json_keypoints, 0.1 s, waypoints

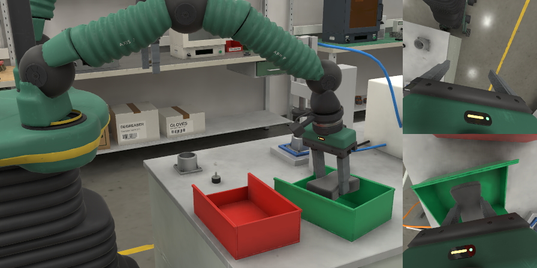R 631 -408 913, 20 6 -98, -25 97 1, 51. L 420 277 1110, 0 0 -100, 0 100 0, 110. Base. Camera 3 -1142 1341, 37 88 -31, 92 -40 -4
{"right": {"points": [607.7, -414.9, 1030.1, 640.2, -442.6, 912.5, 622.7, -373.7, 912.9]}, "left": {"points": [420.4, 276.6, 1229.7, 420.3, 341.5, 1109.7, 420.2, 211.5, 1109.8]}, "base": [0.0, 0.0, 0.000]}

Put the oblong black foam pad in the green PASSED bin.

{"right": {"points": [607.9, -414.9, 986.9, 640.4, -442.5, 869.4, 623.9, -374.9, 869.6]}, "left": {"points": [420.6, 276.7, 1229.6, 420.4, 341.6, 1109.6, 420.4, 211.6, 1109.7]}, "base": [0.3, -0.6, 0.001]}
